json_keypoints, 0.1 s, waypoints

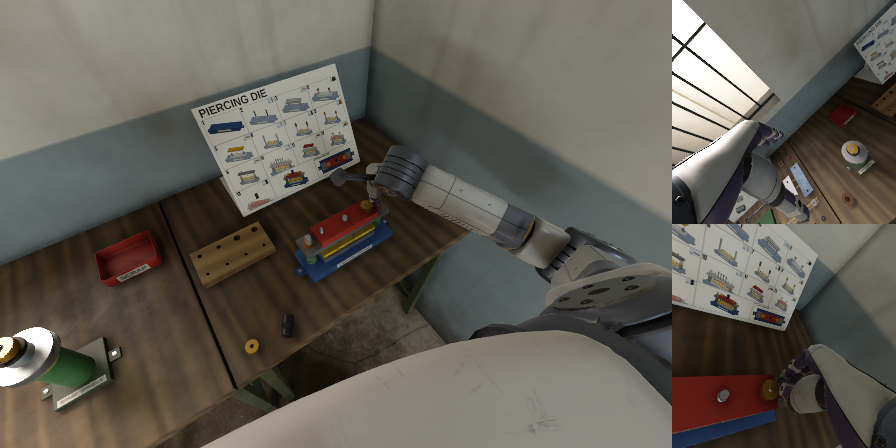R 504 -299 988, 3 0 -100, 92 -39 3, 0, tips 16 53 118, 18 58 126, 5 42 117, -10 43 56, -22 42 51. L 357 514 1380, 0 0 -100, -100 0 0, 96, tips 15 12 123, 21 -106 124, 4 -106 125, -13 -107 122, -28 -104 102. Base. Head -24 53. Camera 117 -30 1514, 55 -24 -80, -41 -91 0
{"right": {"points": [500.8, -298.7, 1107.8, 495.2, -295.3, 987.5, 513.6, -303.1, 988.1], "thumb": [15.9, 53.2, 118.0], "index": [17.9, 58.2, 126.1], "middle": [5.2, 41.5, 117.3], "ring": [-9.8, 42.9, 56.1], "little": [-21.8, 41.6, 51.2]}, "left": {"points": [357.4, 514.4, 1499.8, 299.4, 514.5, 1379.8, 415.4, 514.5, 1379.8], "thumb": [15.0, 12.0, 123.1], "index": [21.1, -105.7, 124.2], "middle": [4.0, -106.2, 125.3], "ring": [-12.5, -106.9, 121.5], "little": [-28.1, -104.4, 102.2]}, "base": [0.0, 0.0, 0.000], "head": [-0.420, 0.929]}

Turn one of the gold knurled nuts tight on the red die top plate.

{"right": {"points": [500.9, -298.5, 1107.4, 495.1, -295.2, 987.2, 513.5, -303.0, 987.8], "thumb": [19.0, 67.2, 108.4], "index": [19.7, 36.8, 117.0], "middle": [4.2, 41.6, 118.1], "ring": [-9.9, 42.8, 55.8], "little": [-21.5, 41.6, 51.1]}, "left": {"points": [357.3, 514.4, 1500.1, 299.3, 514.5, 1380.1, 415.3, 514.5, 1380.1]}, "base": [0.1, -0.5, 0.000]}
